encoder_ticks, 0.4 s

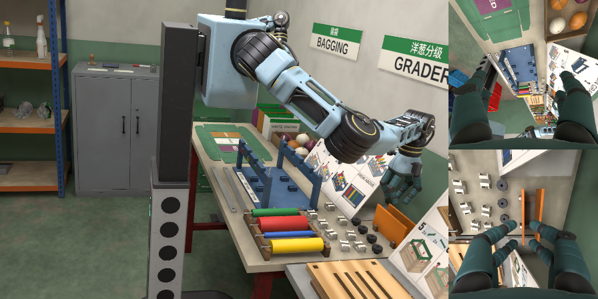R joints 48 40 -53 83 59 -92 30, 522 -255 140, 0 0 -100, 100 2 0, 19, tips 19 -17 131, 19 17 131, -19 17 131, -19 -17 131. L joints 138 101 -121 115 -67 104 11, 334 369 360, -8 -38 -92, 98 -21 0, 112, tips 19 66 131, 19 -66 131, -19 -66 131, -19 66 131. Torso joints 812. Base. Camera -218 -1153 620, 22 91 -35, 98 -20 10
2596,2503,1446,2989,2716,997,2393,19,19,-17,131,19,17,131,-19,17,131,-19,-17,131,3618,3193,666,3358,1289,3235,2179,112,19,66,131,19,-66,131,-19,-66,131,-19,66,131,812,0,0,2048

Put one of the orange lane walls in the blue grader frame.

2565,2485,1433,2946,2691,1056,2375,19,19,-17,131,19,18,131,-19,18,131,-19,-18,131,3618,3193,666,3358,1289,3235,2178,112,19,66,131,19,-66,131,-19,-66,131,-19,66,131,812,0,0,2048
